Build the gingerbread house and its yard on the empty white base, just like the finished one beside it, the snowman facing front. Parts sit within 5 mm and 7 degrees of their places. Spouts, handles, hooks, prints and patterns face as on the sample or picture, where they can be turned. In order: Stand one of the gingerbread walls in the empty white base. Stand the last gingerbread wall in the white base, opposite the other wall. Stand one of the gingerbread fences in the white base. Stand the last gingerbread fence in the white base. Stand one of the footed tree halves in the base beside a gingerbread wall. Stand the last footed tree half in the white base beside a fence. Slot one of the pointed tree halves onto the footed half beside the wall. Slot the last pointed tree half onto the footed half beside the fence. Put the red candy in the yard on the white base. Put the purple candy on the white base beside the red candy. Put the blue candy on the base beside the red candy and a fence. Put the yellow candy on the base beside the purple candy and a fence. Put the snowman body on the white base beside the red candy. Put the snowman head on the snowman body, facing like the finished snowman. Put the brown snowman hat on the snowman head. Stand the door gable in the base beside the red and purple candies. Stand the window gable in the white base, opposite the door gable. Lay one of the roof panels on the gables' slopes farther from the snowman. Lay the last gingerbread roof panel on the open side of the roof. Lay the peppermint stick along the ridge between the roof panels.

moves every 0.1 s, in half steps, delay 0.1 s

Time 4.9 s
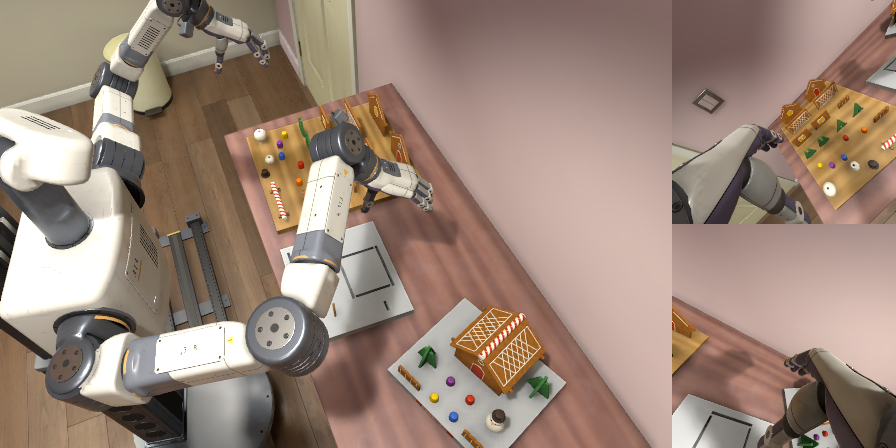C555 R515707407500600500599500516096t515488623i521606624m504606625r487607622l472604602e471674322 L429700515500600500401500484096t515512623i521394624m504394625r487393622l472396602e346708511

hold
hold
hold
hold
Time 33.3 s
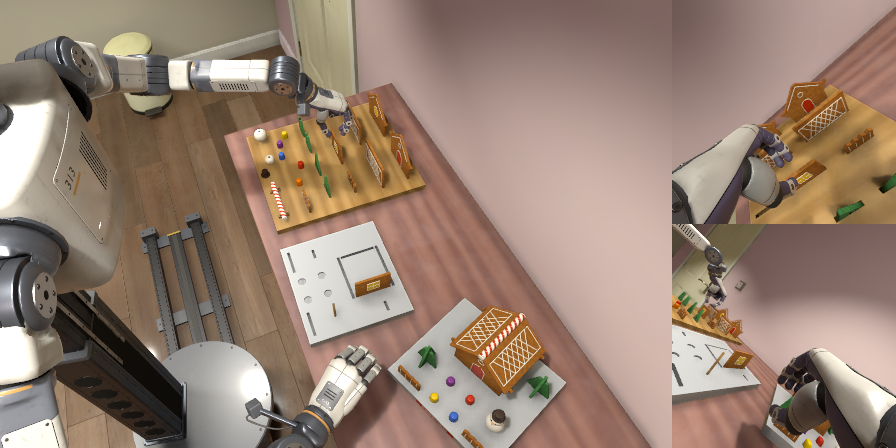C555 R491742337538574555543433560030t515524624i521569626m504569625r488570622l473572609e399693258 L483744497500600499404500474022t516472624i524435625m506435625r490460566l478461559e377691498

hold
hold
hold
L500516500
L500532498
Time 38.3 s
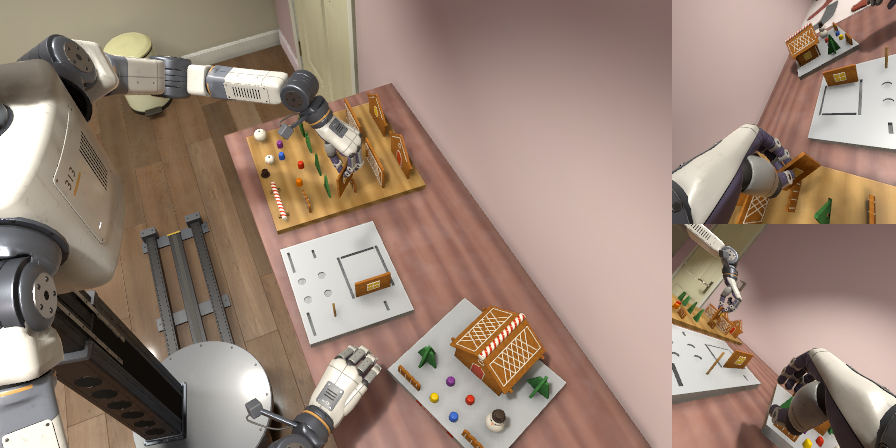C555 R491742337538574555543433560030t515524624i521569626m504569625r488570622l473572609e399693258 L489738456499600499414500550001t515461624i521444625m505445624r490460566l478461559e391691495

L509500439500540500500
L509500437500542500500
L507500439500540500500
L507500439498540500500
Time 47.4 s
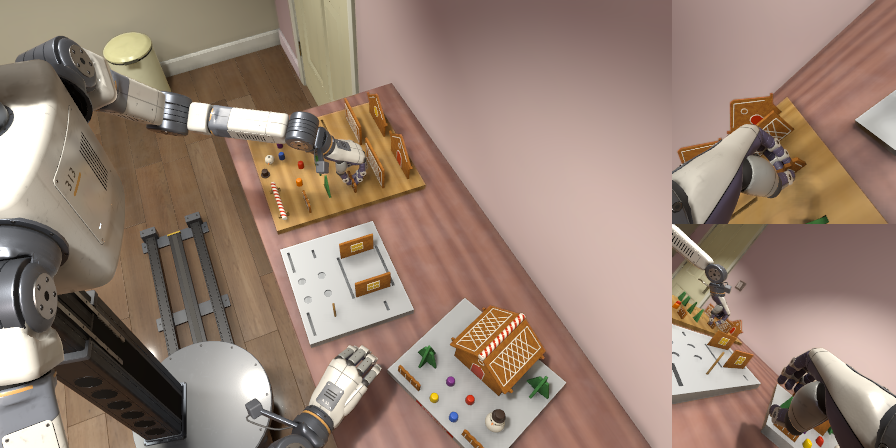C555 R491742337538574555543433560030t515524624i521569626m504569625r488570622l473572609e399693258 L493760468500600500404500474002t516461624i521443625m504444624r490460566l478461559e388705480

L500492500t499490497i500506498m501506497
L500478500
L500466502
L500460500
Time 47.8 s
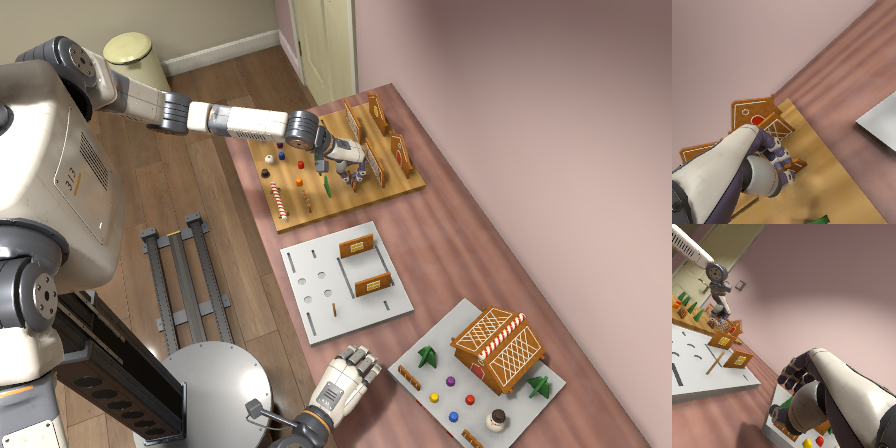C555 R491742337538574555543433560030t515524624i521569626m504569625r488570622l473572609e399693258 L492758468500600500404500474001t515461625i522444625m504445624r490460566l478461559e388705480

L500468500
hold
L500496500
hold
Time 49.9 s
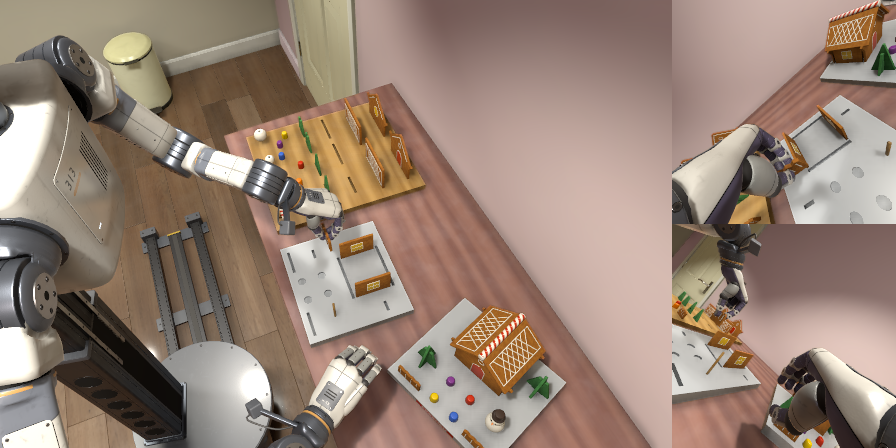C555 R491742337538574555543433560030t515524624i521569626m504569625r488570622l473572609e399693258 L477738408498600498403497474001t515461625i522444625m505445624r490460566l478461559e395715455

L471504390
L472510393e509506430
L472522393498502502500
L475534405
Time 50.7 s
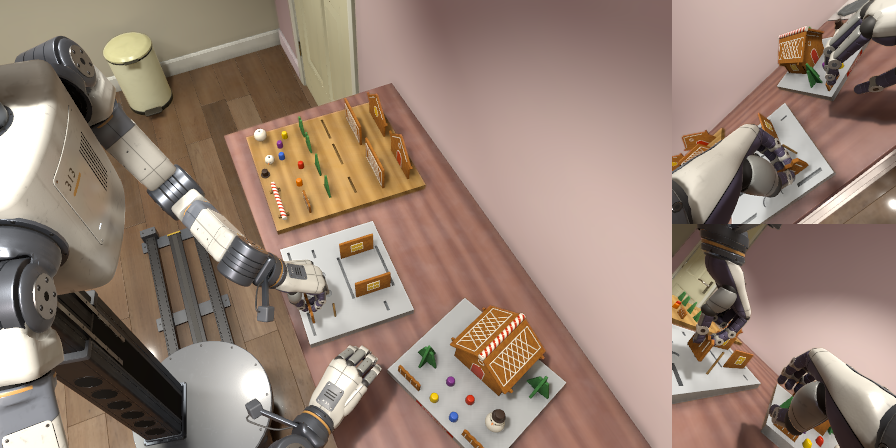C555 R491742337538574555543433560030t515524624i521569626m504569625r488570622l473572609e399693258 L468747371495600498403495474001t515461625i522444625m505445624r490460566l478461559e397718430

L500520502
L500508502
hold
L500500500
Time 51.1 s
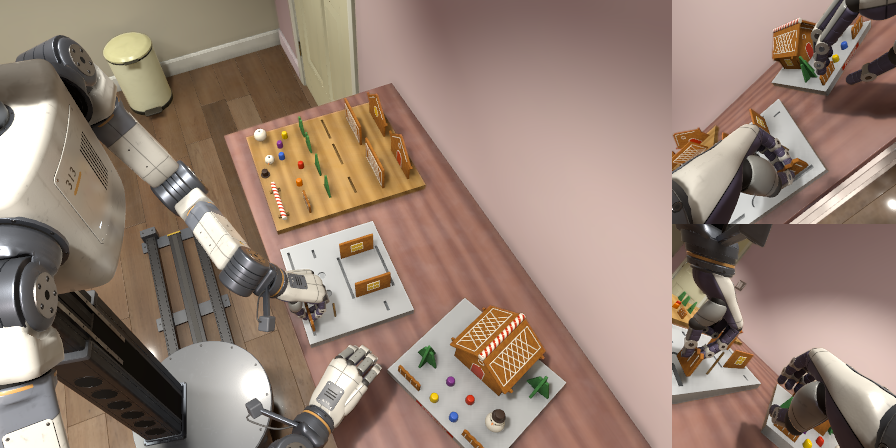C555 R491742337538574555543433560030t515524624i521569626m504569625r488570622l473572609e399693258 L468752370495600498403495474001t515461625i522444625m505445624r490460566l478461559e398717432

hold
hold
L500512500
L500522498
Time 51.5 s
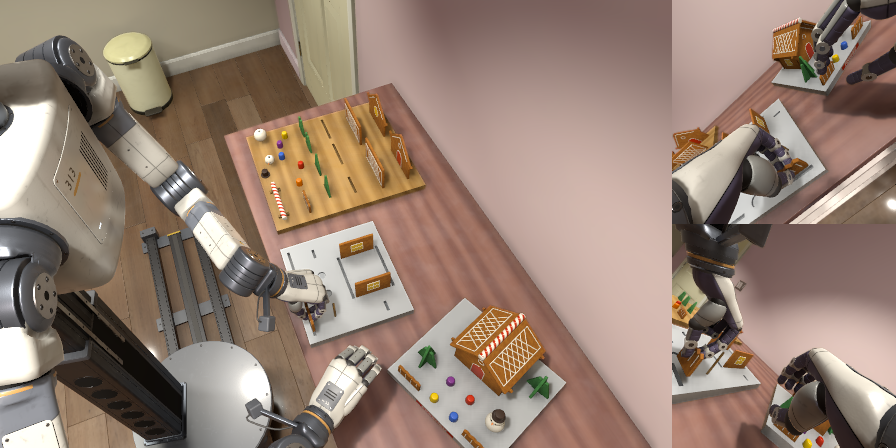C555 R491742337538574555543433560030t515524624i521569626m504569625r488570622l473572609e399693258 L468753370495600498403495474001t515461625i522444625m505445624r490460566l478461559e398717432

L499522496
L500516498
L500512500
L500512502
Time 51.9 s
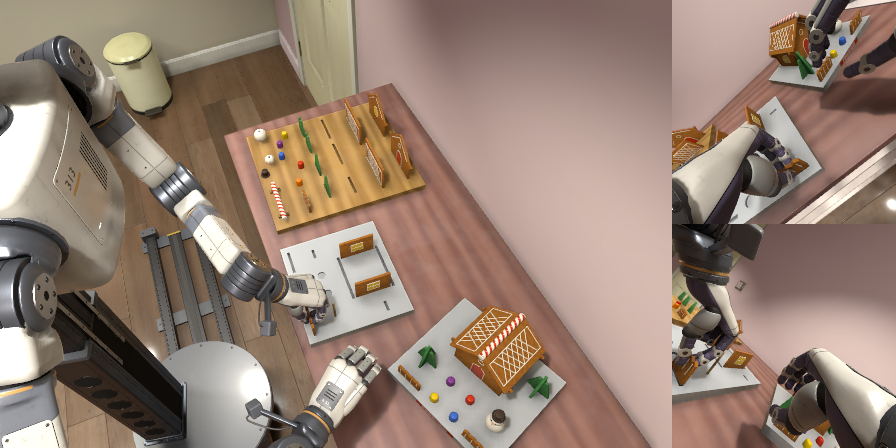C555 R491742337538574555543433560030t515524624i521569626m504569625r488570622l473572609e399693258 L468757369495600498403495474001t515461625i522444625m505445624r490460566l478461559e397718432

L500512500
L500514500
L500512500
L500508500
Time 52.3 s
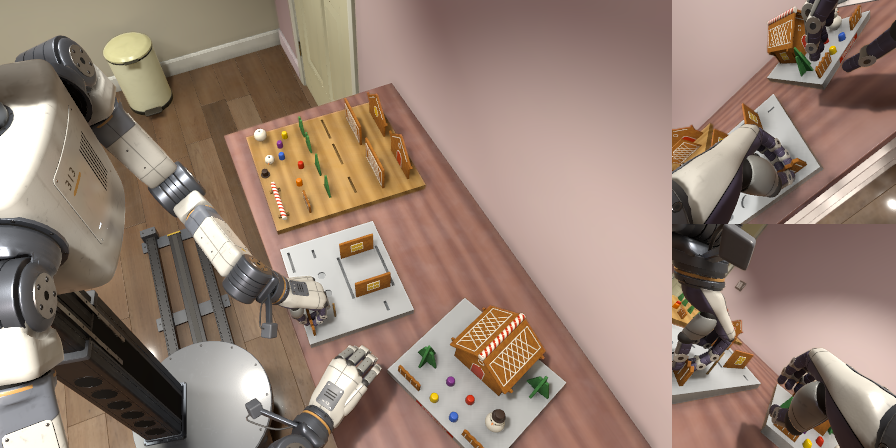C555 R491742337538574555543433560030t515524624i521569626m504569625r488570622l473572609e399693258 L468759370495600498403495474001t515461625i522444625m505445624r490460566l478461559e397718432

hold
hold
L500502500t499498499i499503499m500502499
L500500500t499500500i500501500m500500501
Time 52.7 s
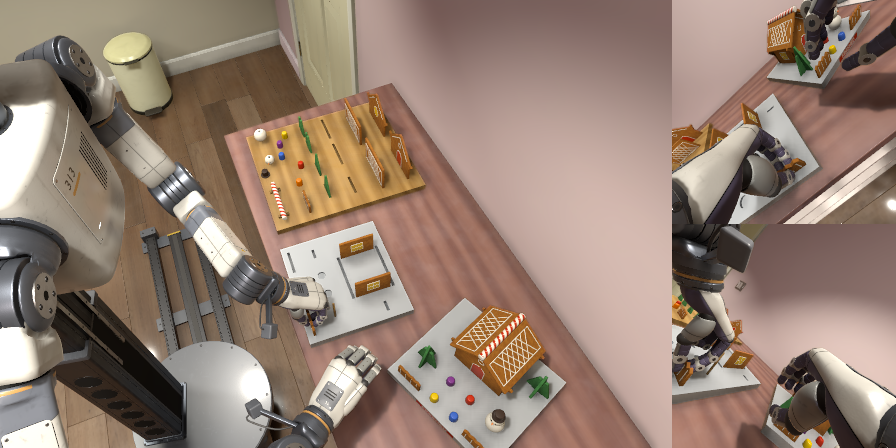C555 R491742337538574555543433560030t515524624i521569626m504569625r488570622l473572609e399693258 L468760370495600498403495475001t515461625i522445625m505445624r490460566l478461559e397718432

Lt500502500i500498500m500498500
L500496500t500503500i500495500m500495500
L500486500t500511499i500489500m500489500
L500470502t500510499i501491500m501490501
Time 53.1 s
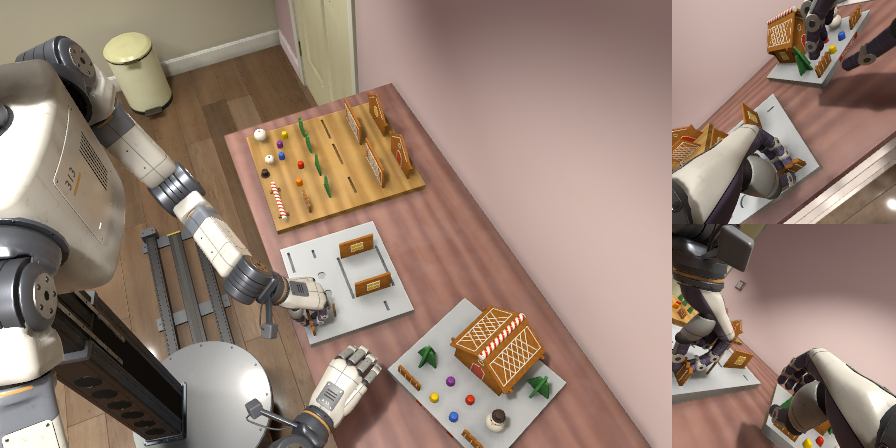C555 R491742337538574555543433560030t515524624i521569626m504569625r488570622l473572609e399693258 L468759370495600498403495474008t515465625i522441625m505442624r490460566l478461559e397718432

L500452510t500506499i502496500m501495501
L501444524t500501500e512496518
L498448554502500500500e506496544
L496462585m501500500e492498567
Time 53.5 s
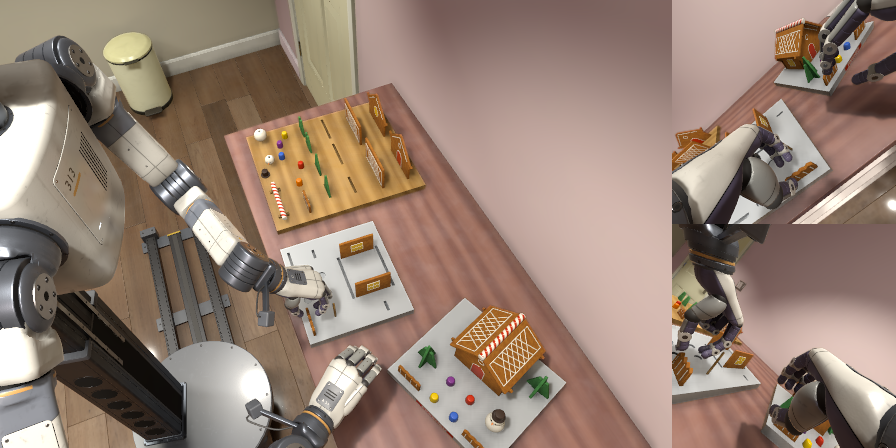C555 R491742337538574555543433560030t515524624i521569626m504569625r488570622l473572609e399693258 L468750373495600498403495474022t515472624i524435625m506435625r490460566l478461559e398718433

L494478604e479498582
L494488610i500499501e472496588
L496494610502500498500e468490589
L495498608e464486588
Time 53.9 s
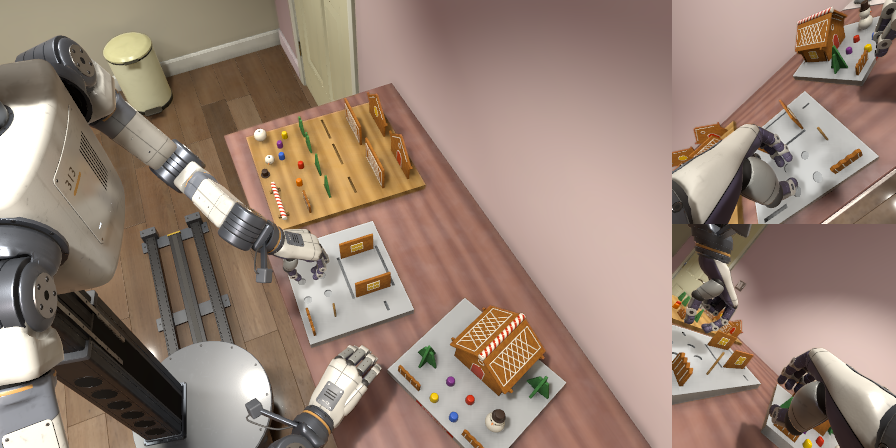C555 R491742337538574555543433560030t515524624i521569626m504569625r488570622l473572609e399693258 L466745393496600498403496474022t515472624i524435625m506435625r490460566l478461559e394717449

L495500608502498498500e462480588
L494502610
L496500610502500498500
L496500610
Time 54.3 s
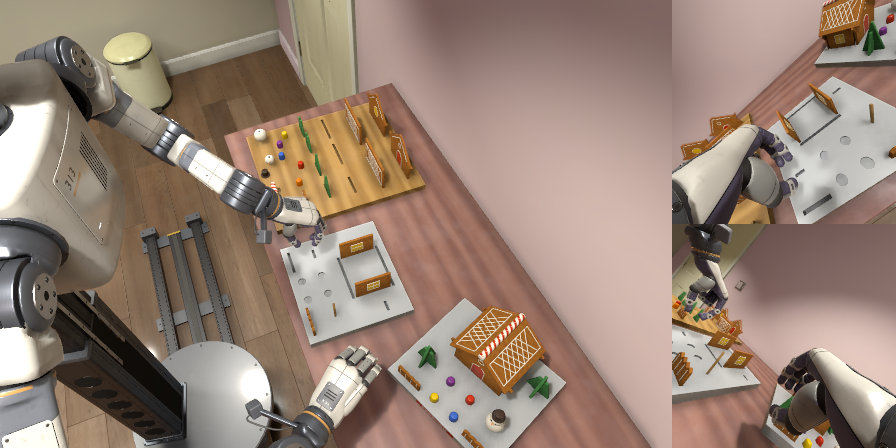C555 R491742337538574555543433560030t515524624i521569626m504569625r488570622l473572609e399693258 L465745415497600499404497474023t515472624i524434626m507435625r490460566l478461559e387713466

L495502608502500498500
L495502608e457452581
L493506608500500498500e458446579
L494508604500500498500e460446570
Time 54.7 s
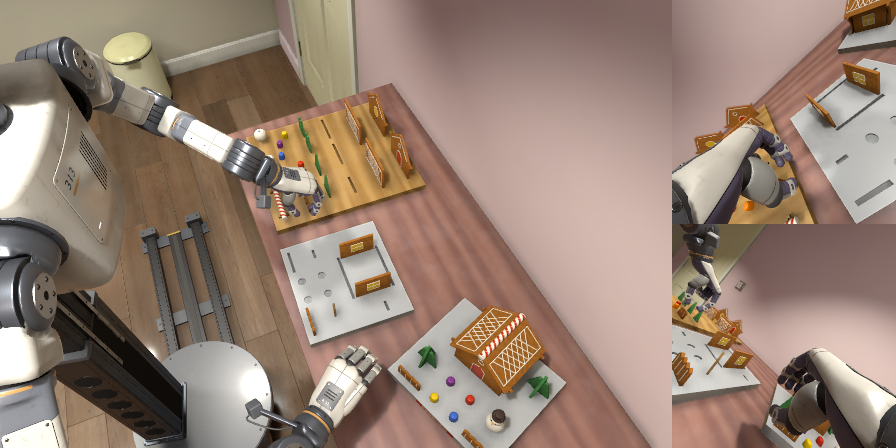C555 R491742337538574555543433560030t515524624i521569626m504569625r488570622l473572609e399693258 L464745437499600500403499474023t515472624i524434626m507435625r490460566l478461559e378705482

L495518589e465456553
L499524568e475468534
L498528535e485486514
L499528515e492500500
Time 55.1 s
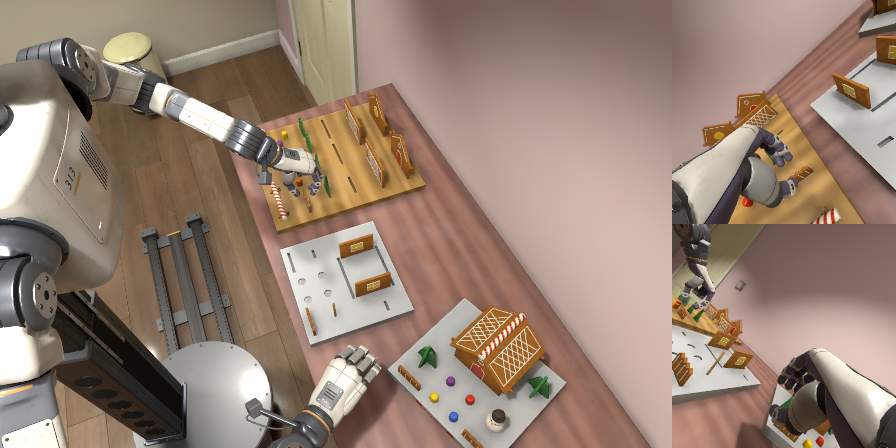C555 R491742337538574555543433560030t515524624i521569626m504569625r488570622l473572609e399693258 L463749453500600500403500474023t515472624i524434626m507435625r490460566l478461559e371696494

L500520500e497504495
hold
hold
L500500500
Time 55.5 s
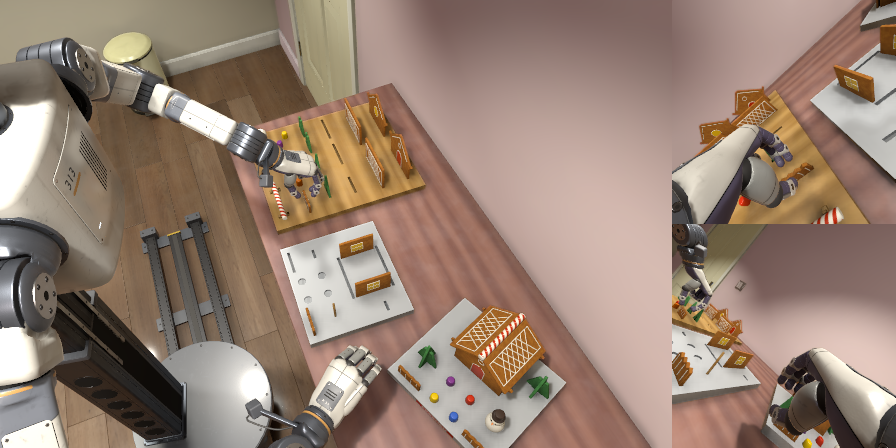C555 R491742337538574555543433560030t515524624i521569626m504569625r488570622l473572609e399692258 L463752454500600500403500474023t515472624i524434626m507435625r490460566l478461559e370696493

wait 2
L500518500
L500536502
L498542500
L500532500
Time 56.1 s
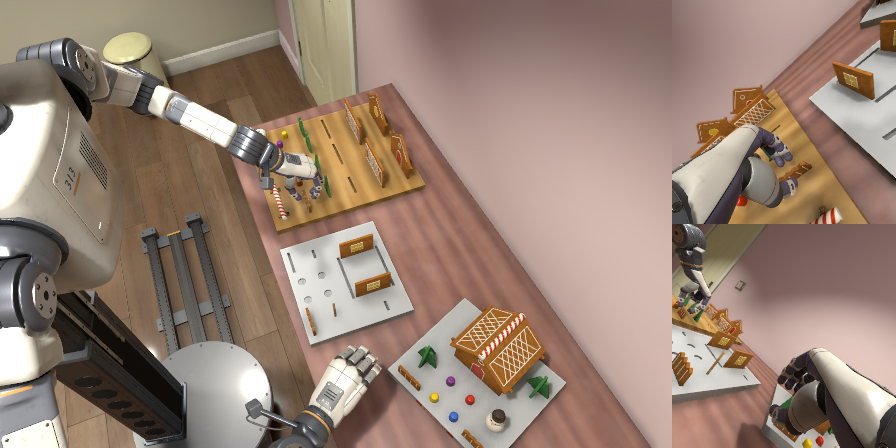C555 R491742337538574555543433560030t515524624i521569626m504569625r488570622l473572609e399693258 L463756454500600500403500474023t515472624i524434626m507435625r490460566l478461559e369697492

L498520500
hold
hold
hold
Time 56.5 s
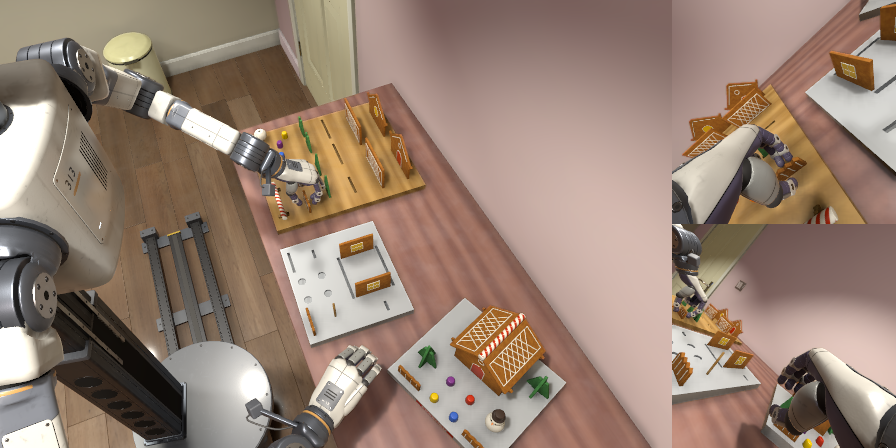C555 R491742337538574555543433560030t515524624i521569626m504569625r488570622l473572609e399693258 L463760454500600500403500474023t515472624i524434626m507435625r490460566l478461559e369699491

Lt500495500i498503500m499503500
hold
Lt500494500m499504500
Lt500494500i499503500m499504500
Lt501493500i500504500m499504500
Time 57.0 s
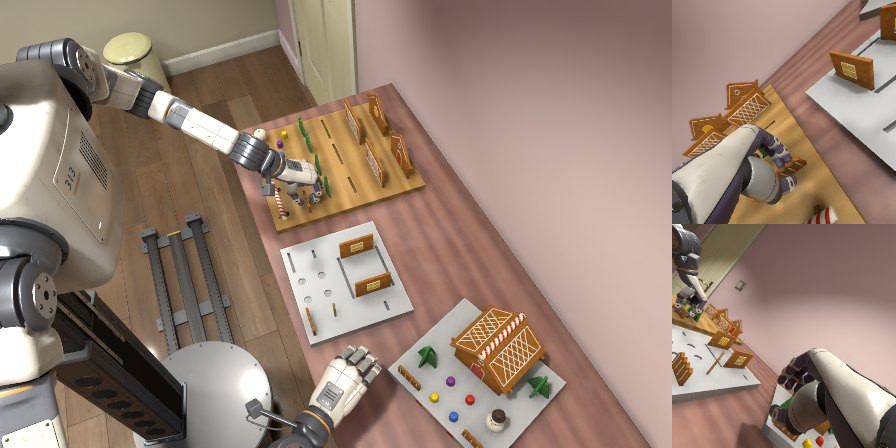C555 R491742337538574555543433560030t515524624i521569626m504569625r488570622l473572609e399693258 L463760454500600500403500474015t515467624i522437626m506438625r490460566l478461559e369699491

Lt501493499i500504499m499505499
Li500505499m499505498
Li499505499m500505498
Lt500496499m500506497
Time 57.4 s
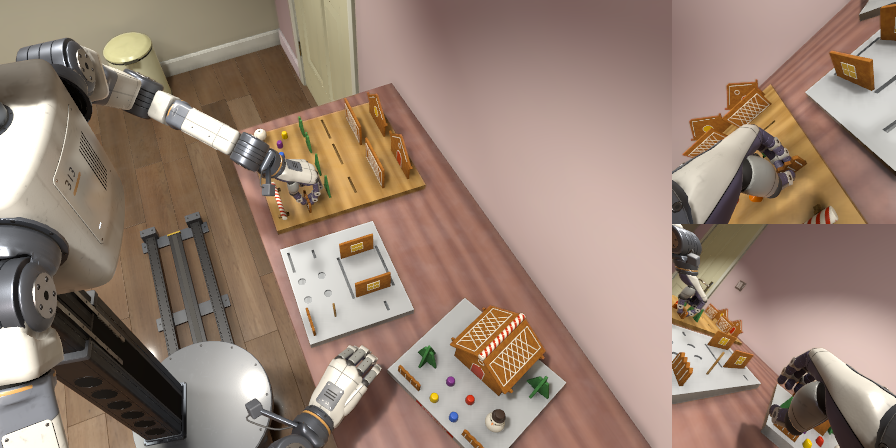C555 R491742337538574555543433560030t515524624i521569626m504569625r488570622l473572609e399693258 L463760454500600500403500474004t516461624i522441625m504443624r490460566l478461559e369699491

Lt500494498i499505498
Lt500491497i500506497m500506497
Lt500489497i500506498
Lt499488496
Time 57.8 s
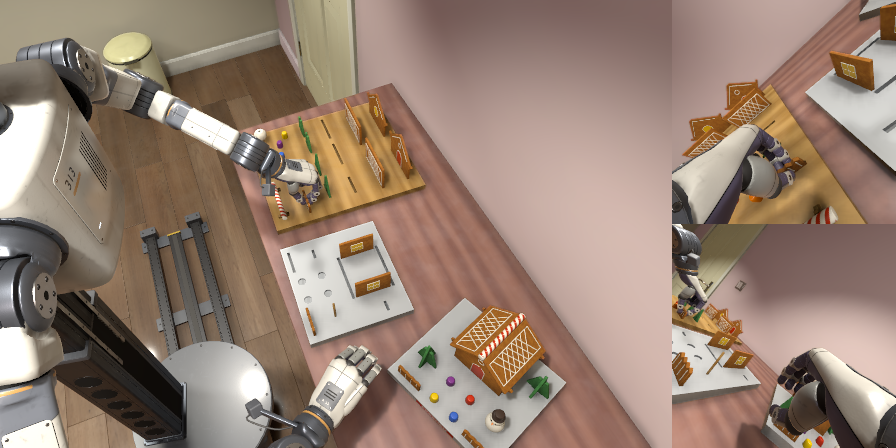C555 R491742337538574555543433560030t515524624i521569626m504569625r488570622l473572609e399693258 L463760454500600500403500474002t516461624i521444625m504445623r490460566l478461559e369699491

L500492500
L500476500
L502464500
L500460500
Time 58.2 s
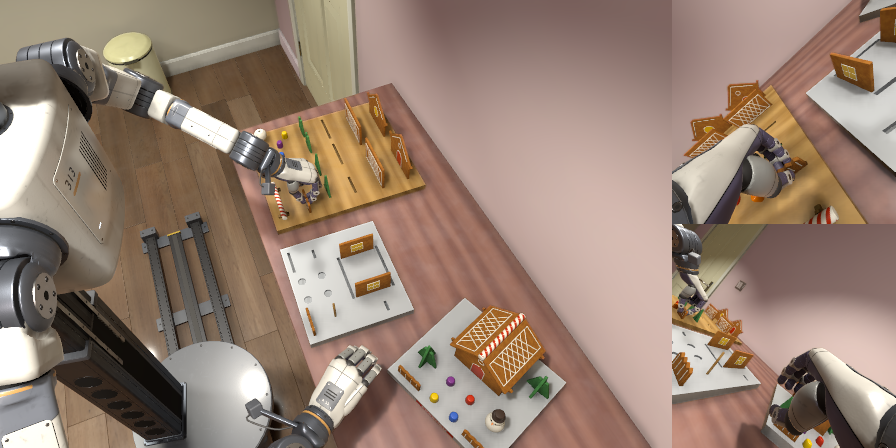C555 R491742337538574555543433560030t515524624i521569626m504569625r488570622l473572609e399693258 L463758454500600500403500474001t515461624i521444625m504445623r490460566l478461559e369698492

L500470500
hold
L500496500
hold
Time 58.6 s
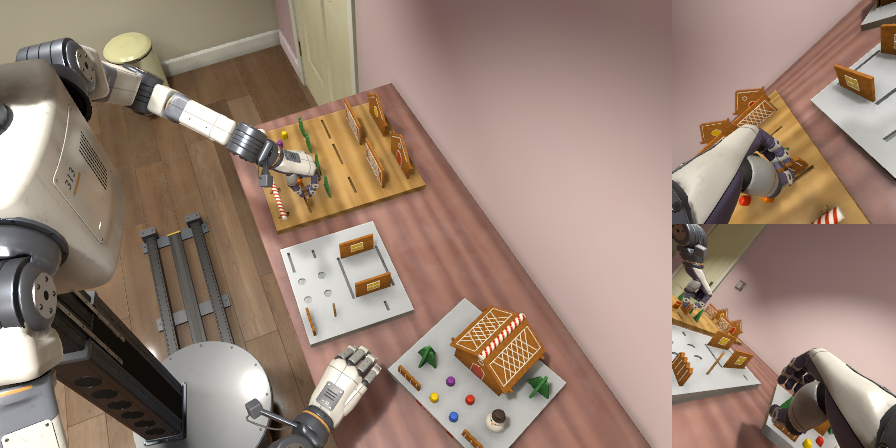C555 R491742337538574555543433560030t515524624i521569626m504569625r488570622l473572609e399693258 L463752454500600500403500474001t515461624i521444625m504445623r490460566l478461559e369696493

L500498500
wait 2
L497484486
L494468471
L489464439
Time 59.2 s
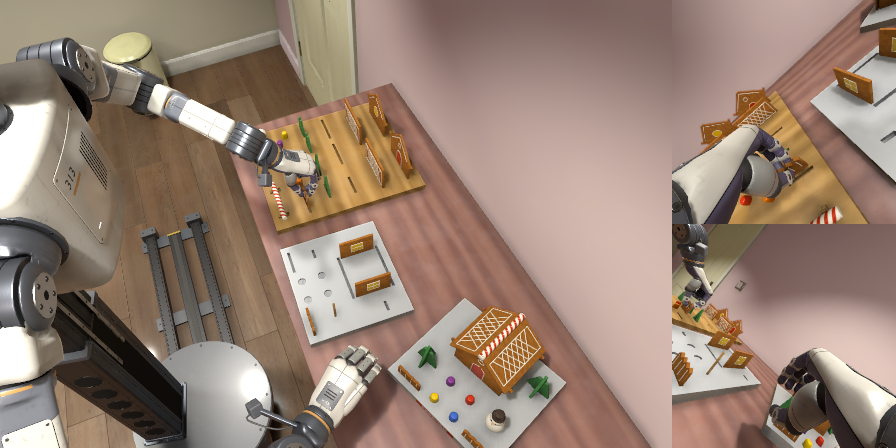C555 R491742337538574555543433560030t515524624i521569626m504569625r488570622l473572609e399693258 L463750452500600500403500474001t515461624i521444625m504445623r490460566l478461559e369696493

L483474414498500500500e519534465
L479484394496500501500
L477494388496502501500
L476500384496502501500
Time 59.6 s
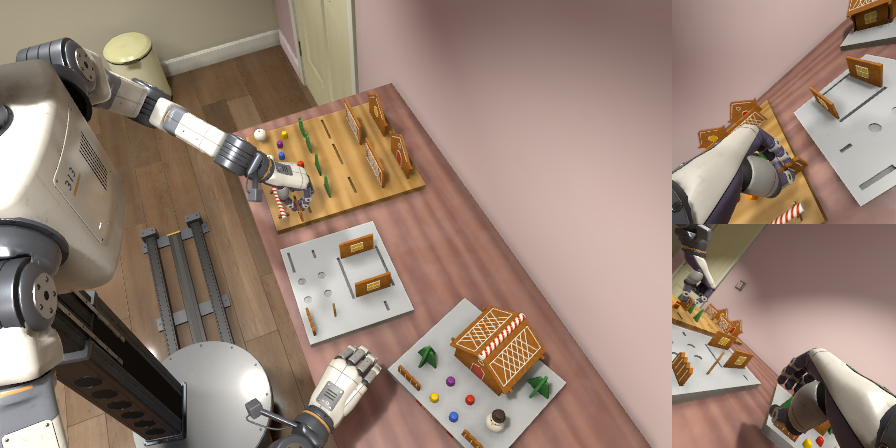C555 R491742337538574555543433560030t515524624i521569626m504569625r488570622l473572609e399693258 L459745435500600498403499474001t515461624i521444625m504445623r490460566l478461559e373702487

L477506386496502501500
L478516400
L483526424498502500500e507526447
L491532457e502514473
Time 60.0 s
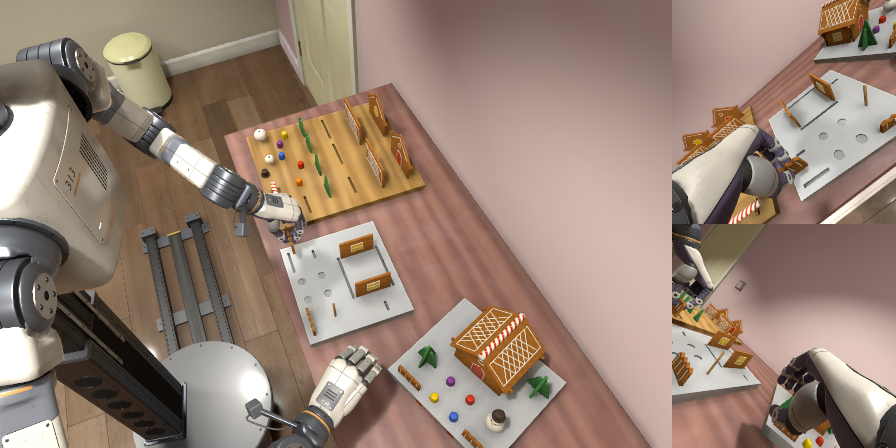C555 R491742337538574555543433560030t515524624i521569626m504569625r488570622l473572609e399693258 L455747414499600496403498475001t515461624i521444625m504445623r490460566l478461559e375712472

L499530484e498504490
L500522498
L500510502
hold
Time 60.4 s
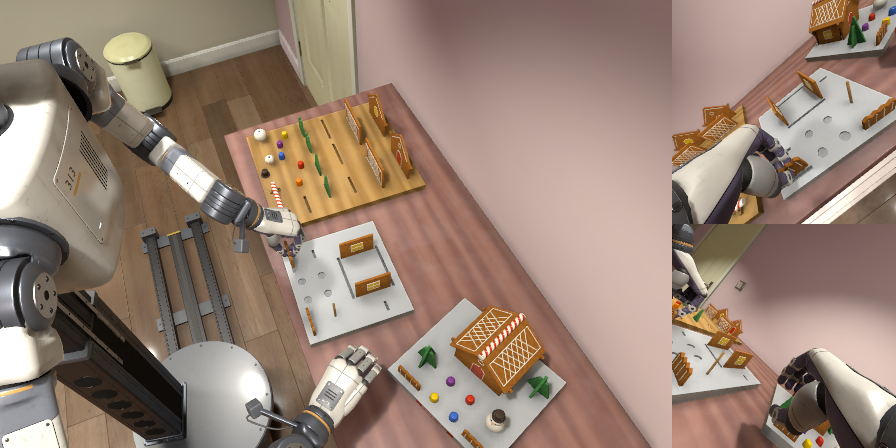C555 R491742337538574555543433560030t515524624i521569626m504569625r488570622l473572609e399693258 L455752410499600496403498476001t515461624i521444625m504445623r490460566l478461559e375714468

hold
hold
L500512500
L498522500498502500500
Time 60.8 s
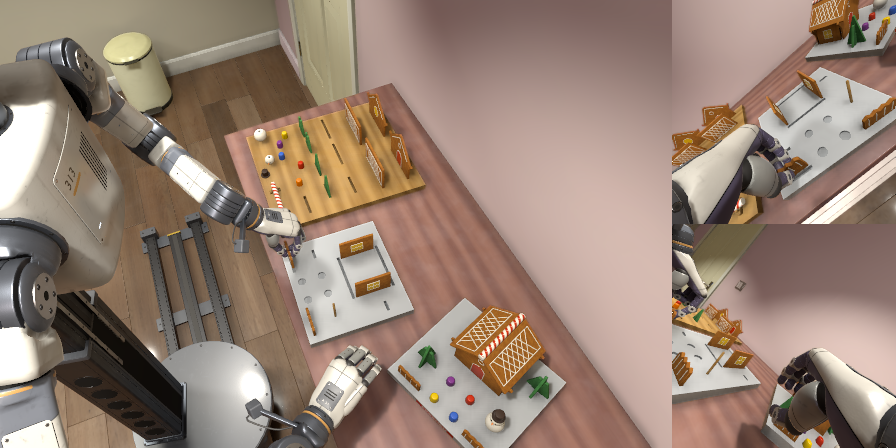C555 R491742337538574555543433560030t515524624i521569626m504569625r488570622l473572609e399693258 L455753410499600496403498476001t515461624i521444625m504445623r490460566l478461559e375714468

L498524498
L500516500
L500512500
L500512500
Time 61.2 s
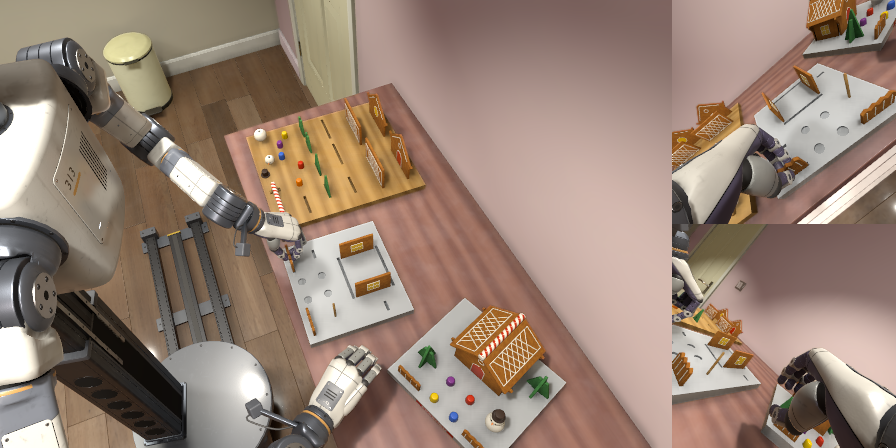C555 R491742337538574555543433560030t515524624i521569626m504569625r488570622l473572609e399693258 L454757410499600495403498477001t515461624i521444625m504445623r490460566l478461559e374714468

L500514500
L500514500
L500512500
L500508500
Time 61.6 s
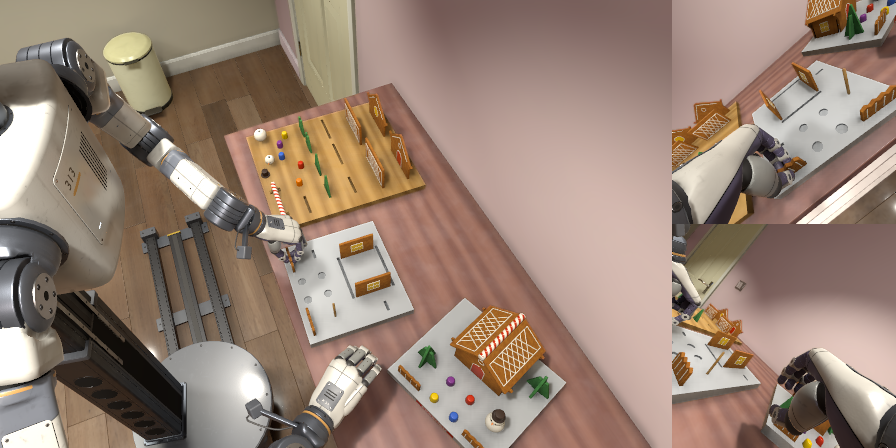C555 R491742337538574555543433560030t515524624i521569626m504569625r488570622l473572609e399693258 L454759410499600495403498477001t515461624i521444625m504445623r490460566l478461559e373714468

hold
hold
Lt499498499i500504498m500503499
L500500500t500499500i500502500m500501500
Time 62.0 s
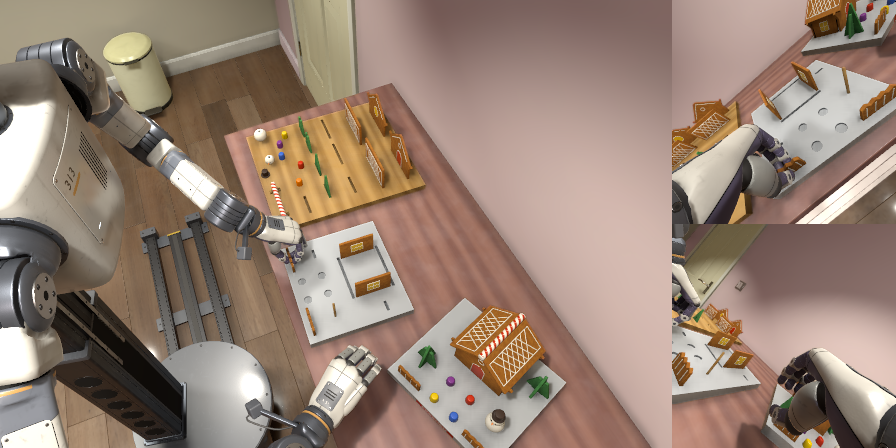C555 R491742337538574555543433560030t515524624i521569626m504569625r488570622l473572609e399693258 L454760410499600495403498477001t515461624i521444625m504445623r490460566l478461559e373714468

L500498500t500501500i500499500m500499500
L500496500t500502500i500496500m500496500
L500484500t500504500i500494500m499495500
L500468502t500510499i501491500m501490501
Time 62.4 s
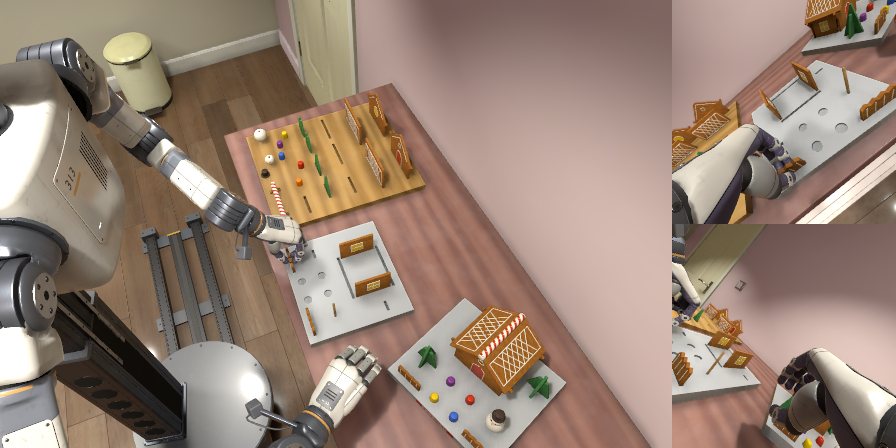C555 R491742337538574555543433560030t515524624i521569626m504569625r488570622l473572609e399693258 L454759410499600495403498477006t515463625i521442625m504443623r490460566l478461559e373714468

L499446506t500508500i501494501m502494502
L500430518i502497500m502496501e515490519
L502430547m502499501e511478543
L505438579i501500500e500464566
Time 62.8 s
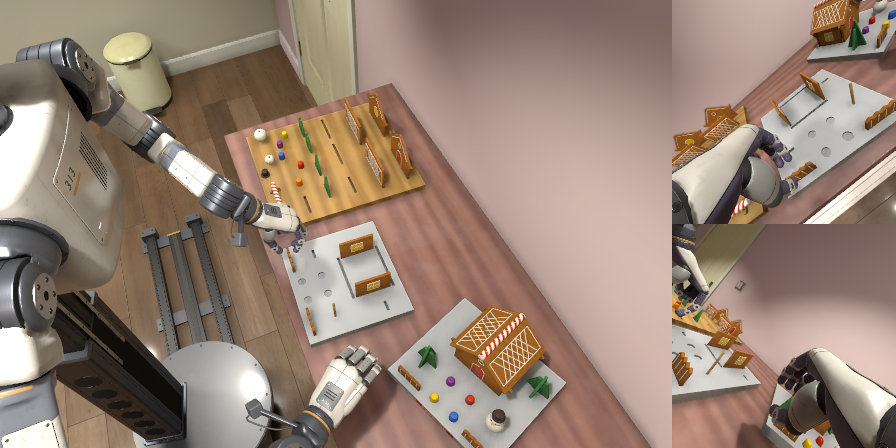C555 R491742337538574555543433560030t515524624i521569626m504569625r488570622l473572609e399693258 L454748412499600495403498477022t515472625i523435625m505436625r490460566l478461559e374713470

L504458602502498500500e485452579
L504474610
L505490614
L505494616502500500500
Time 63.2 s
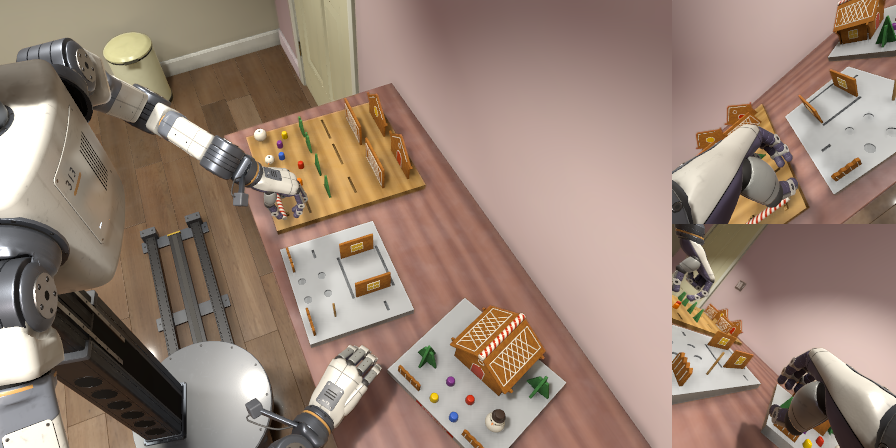C555 R491742337538574555543433560030t515524624i521569626m504569625r488570622l473572609e399693258 L455740432500600496403499476022t515472625i524435625m506435625r490460566l478461559e372705484

L505498616
L505500614502498500500
L505500616502498500500
L505500614e477416554
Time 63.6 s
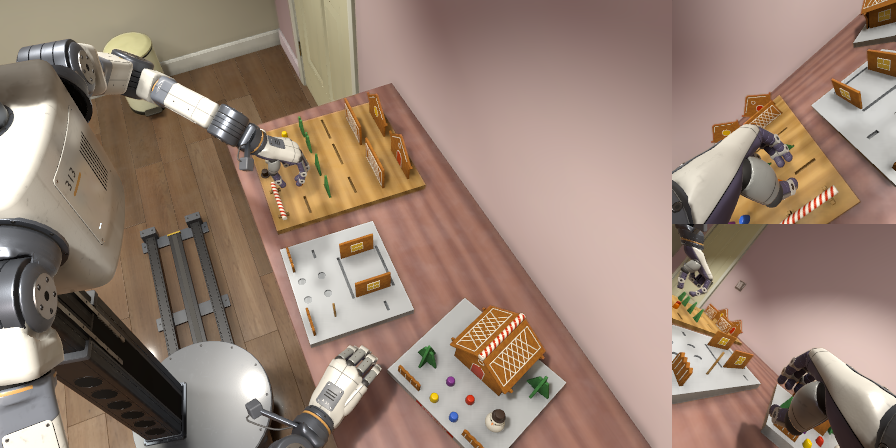C555 R491742337538574555543433560030t515524624i521569626m504569625r488570622l473572609e399693258 L456740456500600497403499475022t515472625i524435626m506435625r490460566l478461559e365690499

L503500614502498500500e480412549
L505500614
L505500614502498500500
L505500614
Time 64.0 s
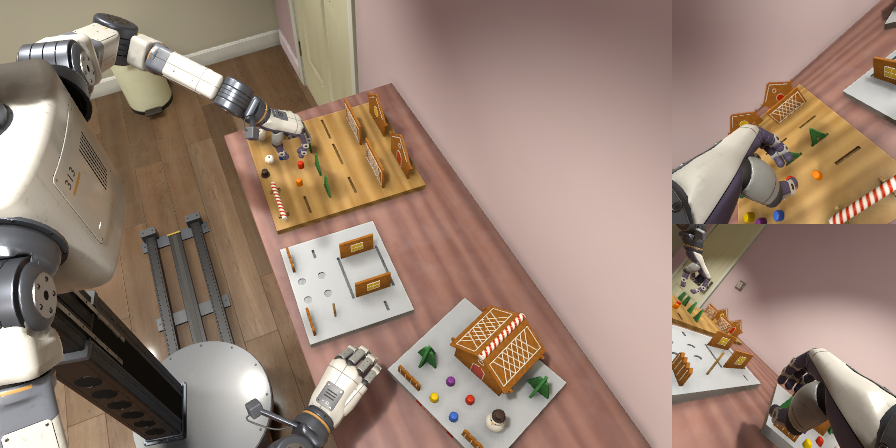C555 R491742337538574555543433560030t515524624i521569626m504569625r488570622l473572609e399693258 L457740479500600498403499474022t515472625i524435626m506435625r490460566l478461559e360673509

L505502614504500499500
L505502616
L503504614
L504508610502498500500
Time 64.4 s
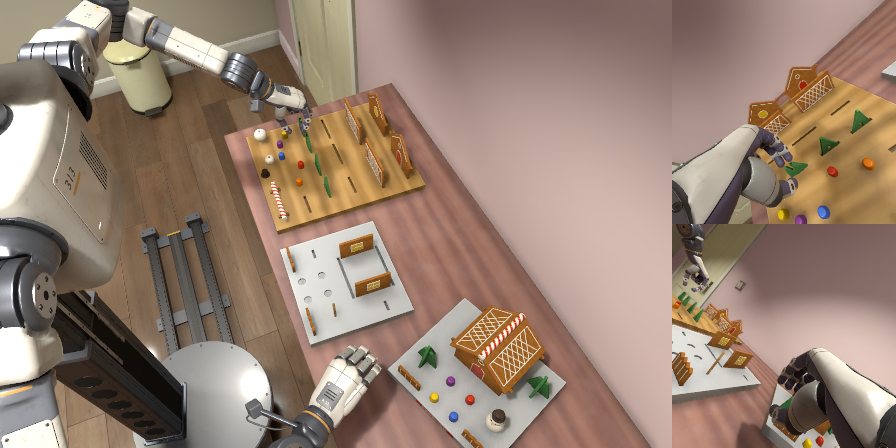C555 R491742337538574555543433560030t515524624i521569626m504569625r488570622l473572609e399693258 L457740502500600499403500474022t515472625i524435626m506435625r490460566l478461559e359660514

L505516595
L503524577
L502528545
L500530516
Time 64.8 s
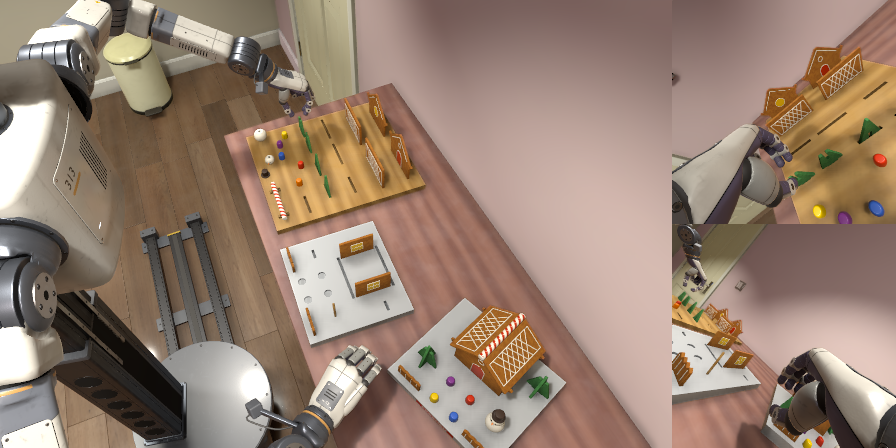C555 R491742337538574555543433560030t515524624i521569626m504569625r488570622l473572609e399693258 L458744520500600500404500474022t515472625i524435626m506435625r490460566l478461559e361657515

L500522500
hold
hold
hold
hold
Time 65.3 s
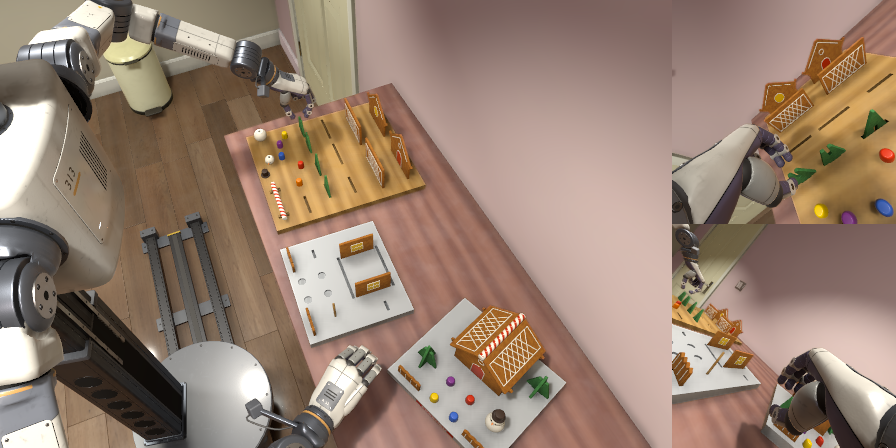C555 R491742337538574555543433560030t515524624i521569626m504569625r488570622l473572609e399693258 L458747520501600500404501474022t515472625i524435626m506435625r490460566l478461559e361660514

L502518500
L502534500
L502546500
L500544502
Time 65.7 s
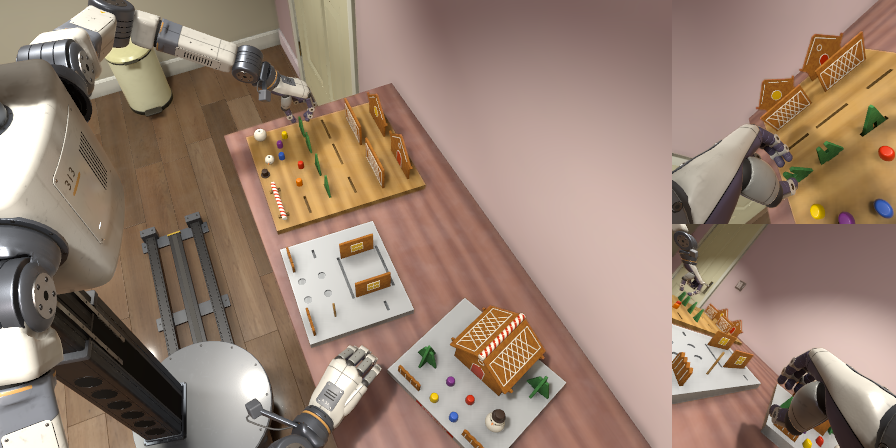C555 R491742337538574555543433560030t515524624i521569626m504569625r488570622l473572609e399693258 L458751520501600500404500473022t515472625i524435626m506435625r490460566l478461559e362663513

L500540500
L500530500
L500516500
hold
